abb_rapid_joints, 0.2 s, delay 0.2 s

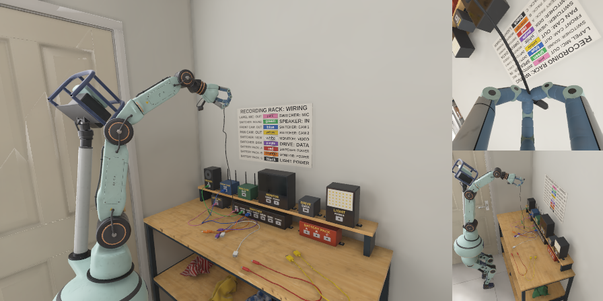R joints 19 -6 57 6 54 -30, 518 -139 691, 88 -23 -41, 47 35 81, 0, tips 0 -1 132, 9 7 131, -7 4 131. Torso joints 233. Base. Camera -331 -900 628, 72 68 -15, 68 -73 -5
MoveAbsJ [19.2,-5.9,56.5,6.1,54.2,-29.8], vmax, fine, tool0;
g_MoveTo 0.0;
Set_thumb [0.0,-0.9,131.5];
Set_index [9.5,7.3,131.3];
Set_middle [-7.2,4.0,131.4];
Set_torso [232.6];
Set_base [0.0,0.0,0.0];

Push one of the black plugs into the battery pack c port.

MoveAbsJ [19.3,-5.9,56.5,6.3,54.2,-29.9], vmax, fine, tool0;
g_MoveTo 1.3;
Set_thumb [0.0,10.3,122.0];
Set_index [-5.7,-3.2,118.9];
Set_middle [6.3,-3.4,118.9];
Set_base [0.0,-6.6,0.0];
